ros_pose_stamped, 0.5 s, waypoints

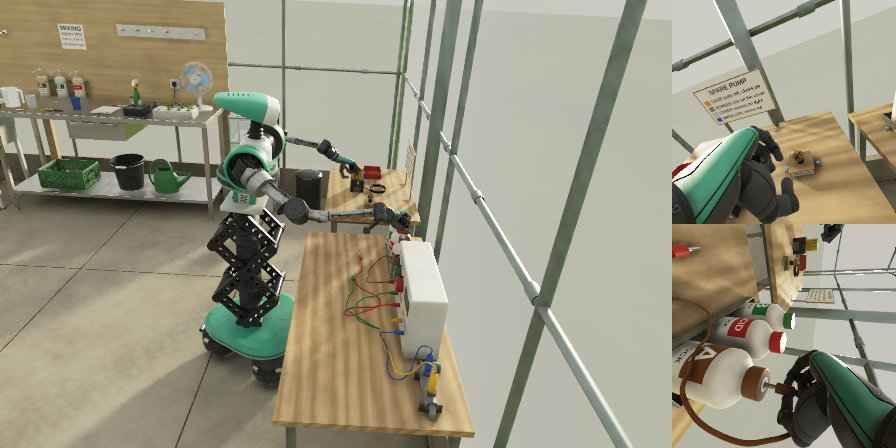R 726 -290 204, 77 2 -64, -1 100 1, 0, tips 14 39 103, 18 61 107, 6 45 62, -10 44 55, -22 42 51. L 470 286 205, 28 -26 -92, -93 -30 -20, 14, tips 18 -26 106, 17 -67 108, 7 -43 74, -10 -40 66, -22 -39 59. Base. Camera 466 -2036 1111, -3 89 -45, 100 5 5
right_pose: {position: {x: 0.7257, y: -0.2896, z: 0.2040}, orientation: {x: -0.003, y: 0.905, z: 0.007, w: 0.426}}
right_gripper: {position: 0.0000}
right_thumb: {thumb_x: 0.0137, thumb_y: 0.0389, thumb_z: 0.1031}
right_index: {index_x: 0.0181, index_y: 0.0615, index_z: 0.1066}
right_middle: {middle_x: 0.0061, middle_y: 0.0455, middle_z: 0.0617}
right_ring: {ring_x: -0.0101, ring_y: 0.0437, ring_z: 0.0553}
right_little: {little_x: -0.0218, little_y: 0.0418, little_z: 0.0505}
left_pose: {position: {x: 0.4699, y: 0.2861, z: 0.2050}, orientation: {x: 0.781, y: -0.593, z: 0.194, w: 0.016}}
left_gripper: {position: 0.0139}
left_thumb: {thumb_x: 0.0176, thumb_y: -0.0264, thumb_z: 0.1064}
left_index: {index_x: 0.0172, index_y: -0.0672, index_z: 0.1076}
left_middle: {middle_x: 0.0066, middle_y: -0.0435, middle_z: 0.0740}
left_ring: {ring_x: -0.0099, ring_y: -0.0401, ring_z: 0.0663}
left_little: {little_x: -0.0216, little_y: -0.0393, little_z: 0.0590}
base: {forward: 0.0000, left: 0.0000, turn_left: 0.000}

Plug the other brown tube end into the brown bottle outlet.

right_pose: {position: {x: 0.7288, y: -0.2906, z: 0.1694}, orientation: {x: -0.007, y: 0.908, z: 0.003, w: 0.418}}
right_thumb: {thumb_x: 0.0225, thumb_y: 0.0655, thumb_z: 0.0830}
right_index: {index_x: 0.0251, index_y: 0.0307, index_z: 0.0835}
right_middle: {middle_x: 0.0061, middle_y: 0.0453, middle_z: 0.0619}
right_ring: {ring_x: -0.0102, ring_y: 0.0438, ring_z: 0.0551}
right_little: {little_x: -0.0214, little_y: 0.0418, little_z: 0.0507}
left_pose: {position: {x: 0.4732, y: 0.2850, z: 0.2039}, orientation: {x: 0.781, y: -0.593, z: 0.192, w: 0.017}}
left_thumb: {thumb_x: 0.0175, thumb_y: -0.0266, thumb_z: 0.1063}
left_index: {index_x: 0.0176, index_y: -0.0673, index_z: 0.1081}
left_middle: {middle_x: 0.0066, middle_y: -0.0435, middle_z: 0.0739}
left_ring: {ring_x: -0.0099, ring_y: -0.0401, ring_z: 0.0661}
left_little: {little_x: -0.0214, little_y: -0.0393, little_z: 0.0591}
base: {forward: 0.0000, left: 0.0002, turn_left: 0.000}
